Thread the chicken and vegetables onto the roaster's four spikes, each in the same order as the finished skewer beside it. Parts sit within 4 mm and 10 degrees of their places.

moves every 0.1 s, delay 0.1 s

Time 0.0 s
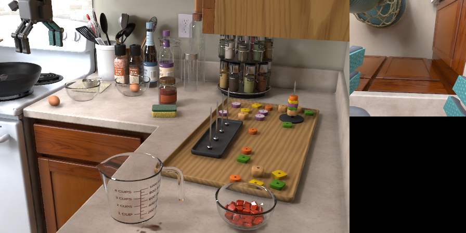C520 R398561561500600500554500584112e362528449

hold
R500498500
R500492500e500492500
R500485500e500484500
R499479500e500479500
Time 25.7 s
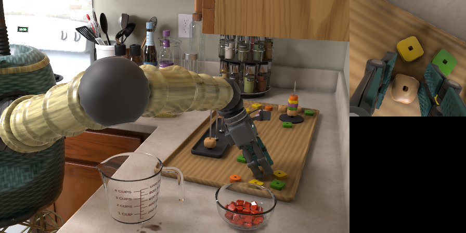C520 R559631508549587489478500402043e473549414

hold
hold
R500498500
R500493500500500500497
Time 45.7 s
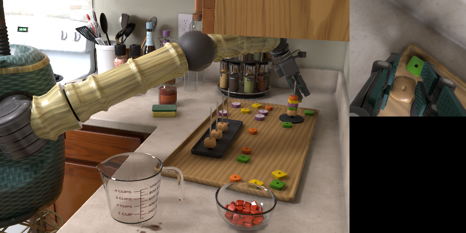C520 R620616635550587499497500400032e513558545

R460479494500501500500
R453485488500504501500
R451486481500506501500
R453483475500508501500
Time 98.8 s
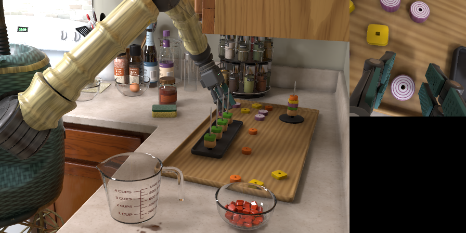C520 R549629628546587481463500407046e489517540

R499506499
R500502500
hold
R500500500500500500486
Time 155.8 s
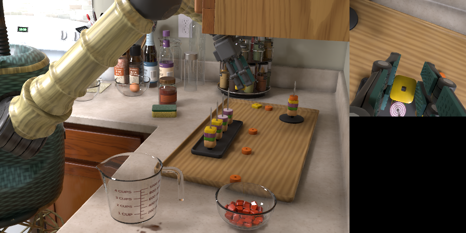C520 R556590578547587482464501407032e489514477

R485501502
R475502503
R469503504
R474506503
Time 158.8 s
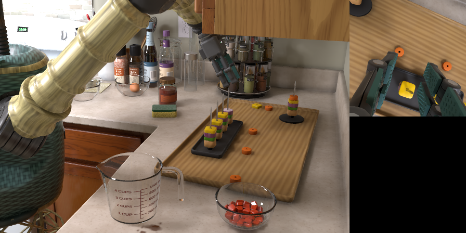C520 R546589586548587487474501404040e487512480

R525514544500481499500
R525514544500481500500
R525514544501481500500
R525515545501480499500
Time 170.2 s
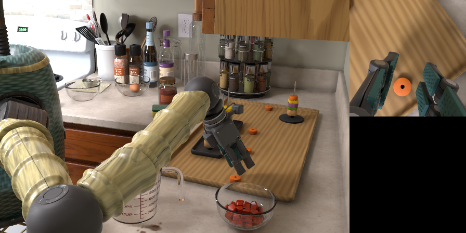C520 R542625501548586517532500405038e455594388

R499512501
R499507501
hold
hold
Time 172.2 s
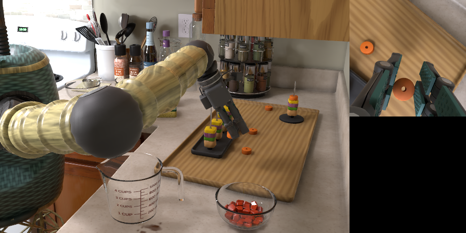C520 R542606522550587500499500400029e471559407

R499472541501518499500
R498473539500517499500
R498476535500515500500
R499483526500511500500
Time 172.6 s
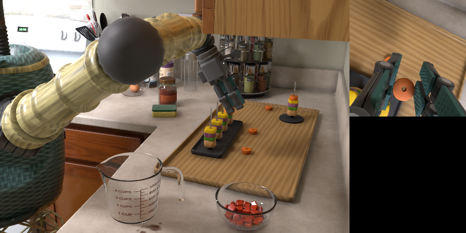C520 R542594539549586486473500404029e479535430

R500489516501507500500
R500494507
R500498502500501500500
hold
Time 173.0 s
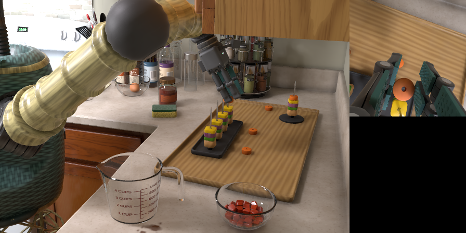C520 R542590545547587483464501407029e482527441

hold
R494500501
R487501501
R477501502e497499497
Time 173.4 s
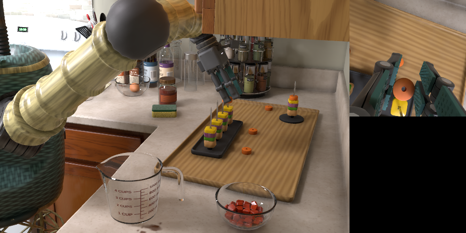C520 R540591546547587482464500407029e481527441

R472502503e497498498
R477506502
R486510502
R494512501
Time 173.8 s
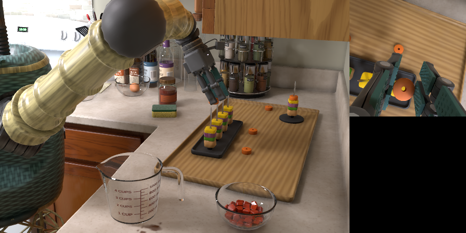C520 R530592547547586482464501407029e480526440

R498514501
R500518500
R500523500
R500528500
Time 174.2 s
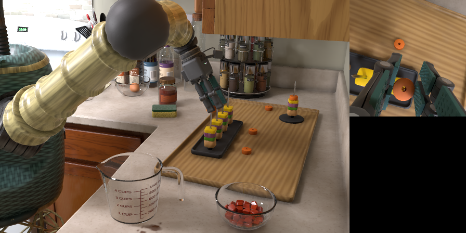C520 R529600547547587482464500407029e482527441

R500529501
R500523501
R500515500
R499507500
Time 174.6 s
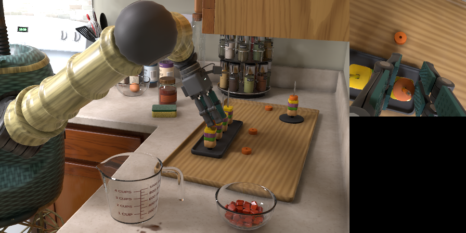C520 R530611547547587482464500407029e485530442

R499502501500500500510
R500500501500500500509
hold
hold
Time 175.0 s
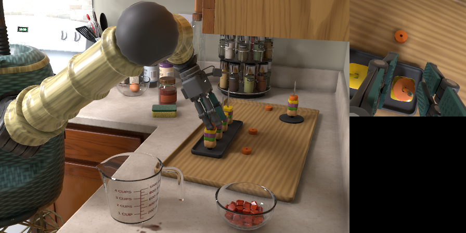C520 R529612547547587482464500407038e486530442

hold
hold
R500493500e499501498
R500484500e496499497
R499470500e491493496
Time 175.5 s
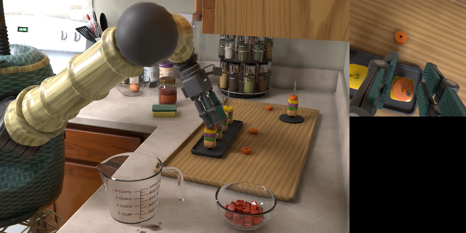C520 R530610547547587482464500407038e486530442

R500460501500501500500e488488497
R504456505500503500500e490485504
R509460509500506500500
R517473516499512500500
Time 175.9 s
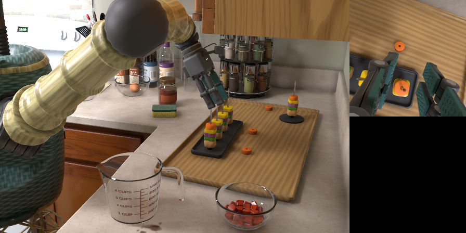C520 R531593548546587481461501408038e481526441

R524487522499516500500
R528499527500518499500
R529506527500519499500
R528511525500519500500
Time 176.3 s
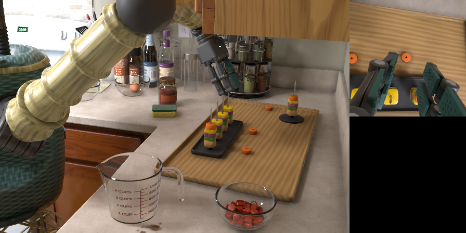C520 R541589557540587471440500420038e484518458

R529517526500519499500e521503549
R529525527500519499500
R527532526500518499500
R525537524500517499500
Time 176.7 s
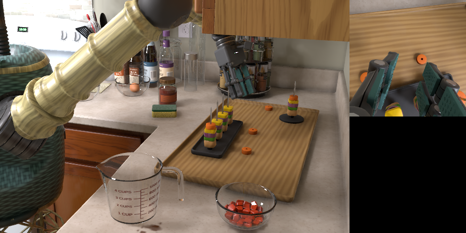C520 R554597568529587460420500441038e494519479

R523541522500515499500
R522541521500514499500
R520537518501513500500
R514527514501509500500
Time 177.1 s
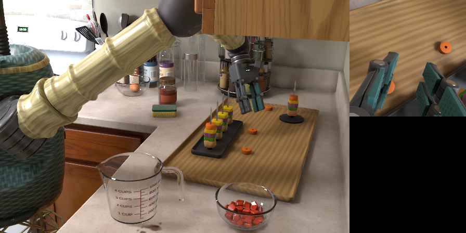C520 R564614578519587454408500461038e503527499

R508516508500505499500
R502507503500502499500
R500502501
hold
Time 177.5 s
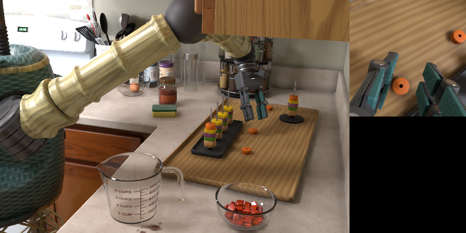C520 R567621581516587453405500468038e507532507

hold
R500504500
R500510500
R500519500
R500523500e507512500
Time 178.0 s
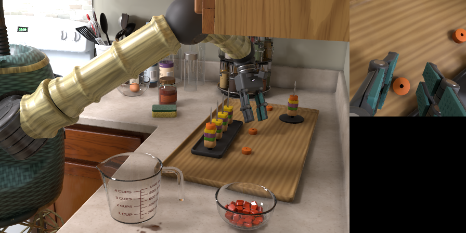C520 R567623581516587453405500468038e507533507

R500520500
R500513500
R499505500
R499502501
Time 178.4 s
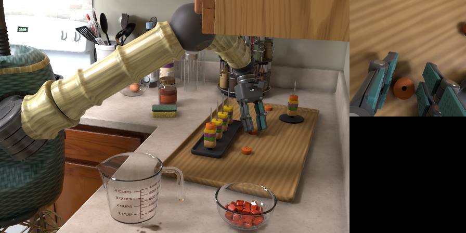C520 R568631581516587453405500468038e510537507

hold
R500500500500500500487
hold
hold
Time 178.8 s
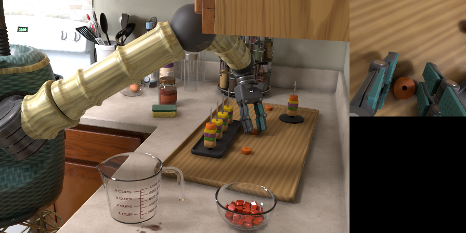C520 R568632581516587453405500468034e510537507

hold
R500497500
R500491500500500500495
R499481500
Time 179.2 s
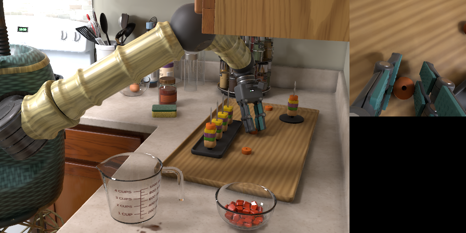C520 R568631581516587453405500468029e510537507

R499469500
R497460497500496500500
R493457493500491500500
R489463489500487500500
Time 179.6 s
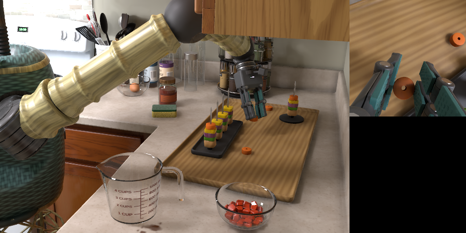C520 R567617580518587454407500463029e506532505

R487473487500484500500
R486482486500482500500
R486486486499482500500
R486486486499482500500e491495465
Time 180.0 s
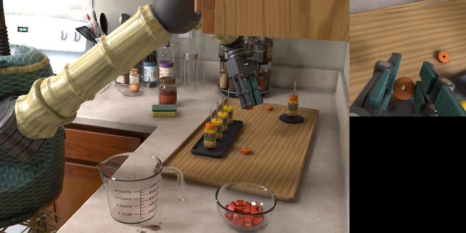C520 R561606574530587460419501442029e500524492

R486485486500482501500
R486484486500482501500
R486483486500482500500
R485482487500482500500
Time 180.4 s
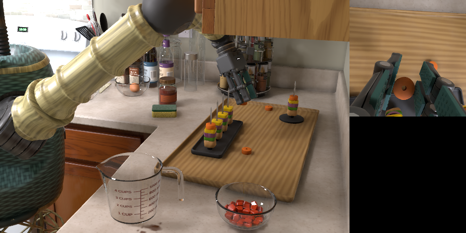C520 R555599568540586469438501422029e495522477

R485481487500482501500
R488483488500484501500
R491487491500488500500
R494491495500493500500
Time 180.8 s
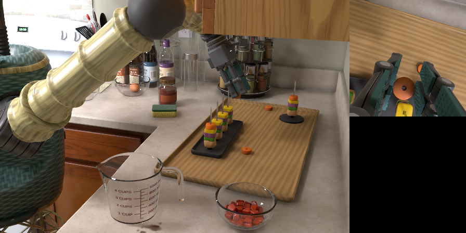C520 R549592563546587480460501409029e489522462

hold
hold
hold
hold
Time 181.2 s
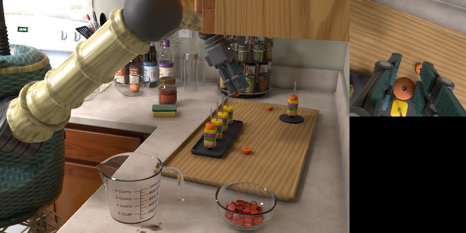C520 R548590562547587482463501407029e488522458

R494500500
R486501501
R477501502
R471502503
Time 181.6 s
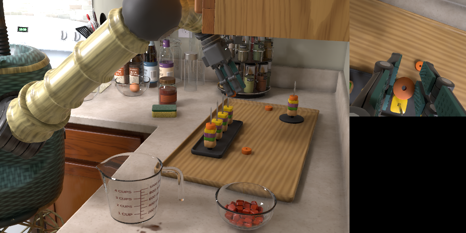C520 R544591562547586482463501407029e487521458

R476505503
R486509502
R494512501
R498514500
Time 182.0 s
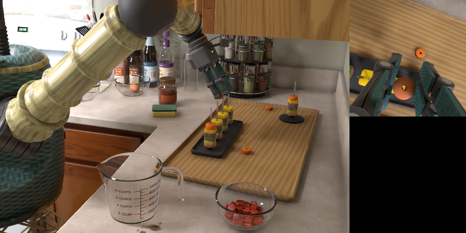C520 R536594563547586482463501407029e486519458

R499518500e508508501
R500523500500499500500
R501528501
R500529501
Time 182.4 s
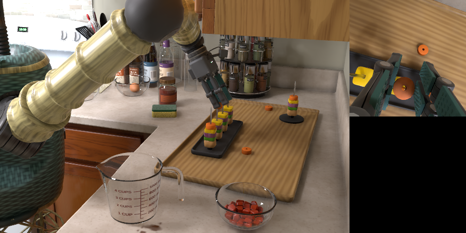C520 R536602563547587482464501407029e488522458

R499524500
R500515500
R500507500
R499503500500500500510
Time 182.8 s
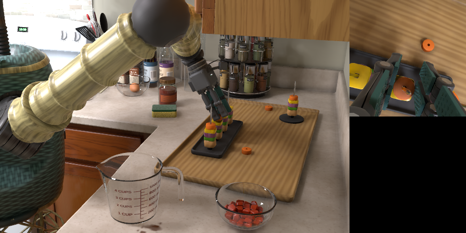C520 R536611563547587482464501407029e491525460

R499500500500500500509
hold
hold
R500500501
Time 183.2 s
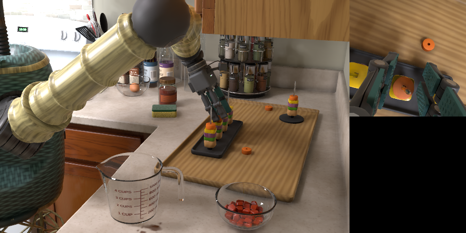C520 R535612563547587482464501407038e492525460

hold
hold
hold
R500494500
R500485500
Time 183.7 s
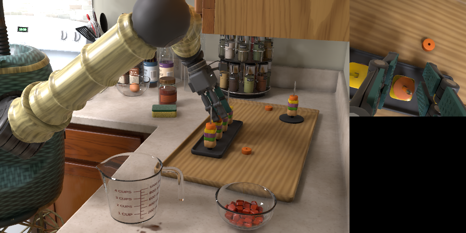C520 R535612563547587482464501407038e492525460

R499472500
R500461501
R502458504e490490499
R506463509
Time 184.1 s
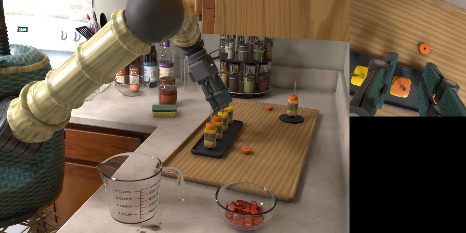C520 R536601563547587483464501407038e488522458

R513478518
R519492526
R525506535
R529514539
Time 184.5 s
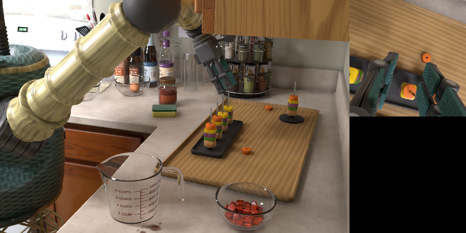C520 R541590570547587483464501407038e488518465

R530518541
R530518541
R529517541e519513544
R530517542
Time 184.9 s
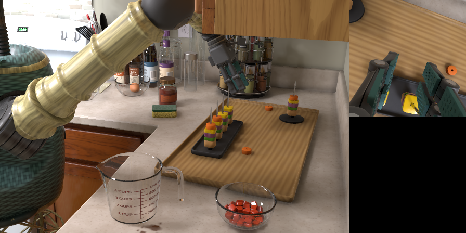C520 R554597587546587482464500407038e496520484

R530518541
R530518541
R530518541
R530517541
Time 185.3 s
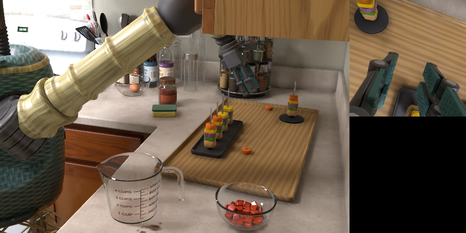C520 R567604604546587482464500407038e503527504

R530517541
R530517541
R530518541
R529518540
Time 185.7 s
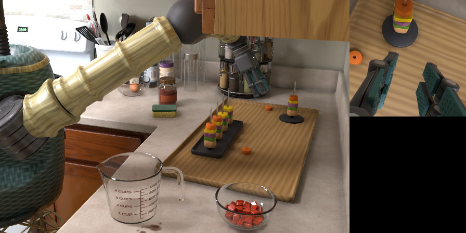C520 R580612622546587482463500407038e508537524

R527516538
R525514534
R518511525
R511507515
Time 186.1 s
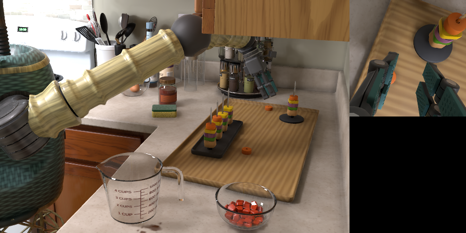C520 R592618638546587482464500407038e510550544

R506502506
hold
hold
hold
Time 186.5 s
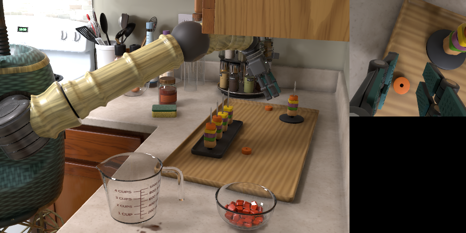C520 R595620642546587482464500407038e510554549

R500505500
R500511500
R501519500
R501523499
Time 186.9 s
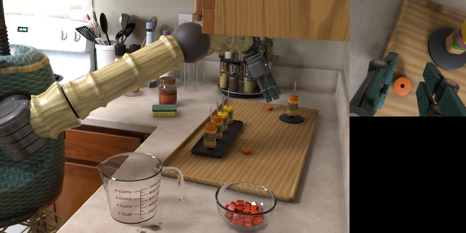C520 R596624642547587483464501407038e510554549

R500521500
R499514500
R499506501
hold
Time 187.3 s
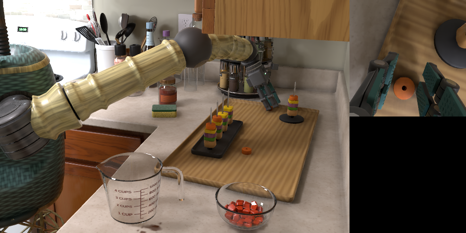C520 R596632642547587482464501407038e511558549

R500500500
R500500500500500500487
hold
hold
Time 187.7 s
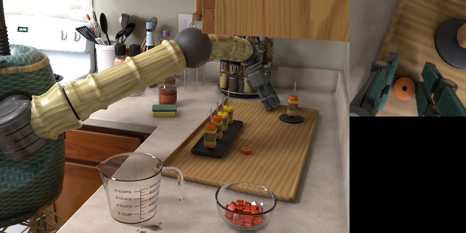C520 R596632642547587482464501407029e511558549

hold
R499499500
R499494500500500500495
R500486499
R499476498
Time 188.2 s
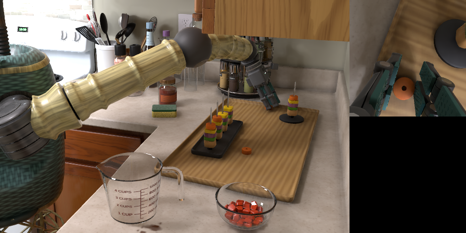C520 R596630642547587482464501407029e511558549

R496470494
R489472484
R483476472
R478479463
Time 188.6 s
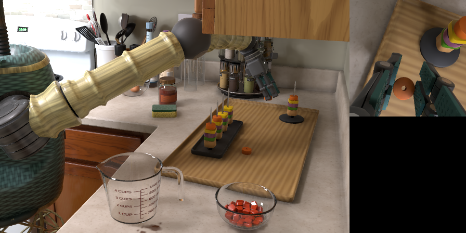C520 R592619637547586483464501407029e510551544

R475480459
R473480457
R472480456
R473481457
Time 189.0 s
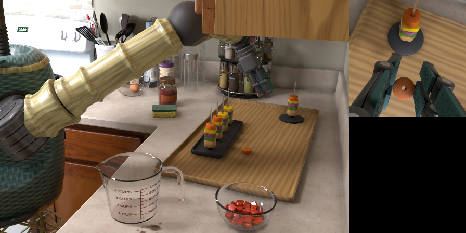C520 R581610620548586483464501407029e508537524

R473481457
R473480457
R473480457
R472480457
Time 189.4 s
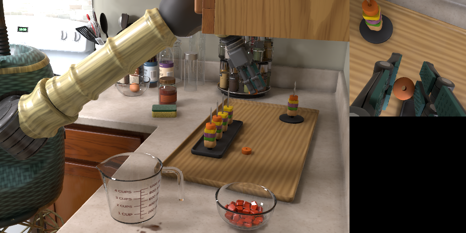C520 R570601602548586483464501407029e503527503

R473480458
R475481461e486491458
R477484464e487494461
R484489474e490496473
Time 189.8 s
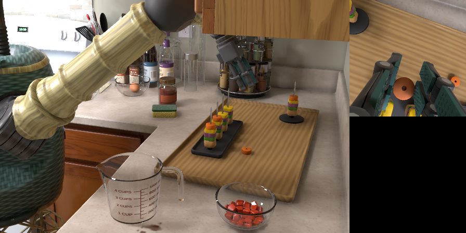C520 R558593584548586483464501407029e497521483

R490493485e494498485
R495497494
R498499498
hold
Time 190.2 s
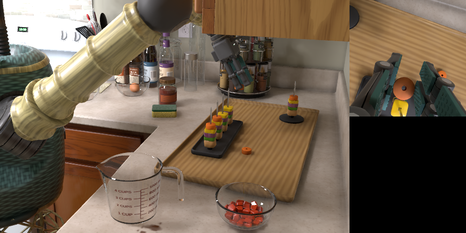C520 R554590578547587483464501407029e493520475

hold
R494500501
R487501502
R478502503
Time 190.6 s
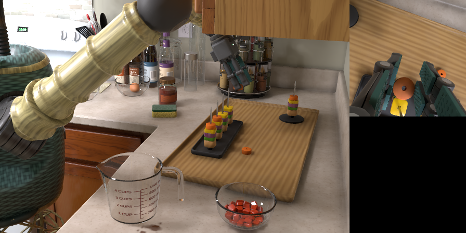C520 R553590578547587482464501407029e493520474

R472503503
R477505502
R486509502
R494513501
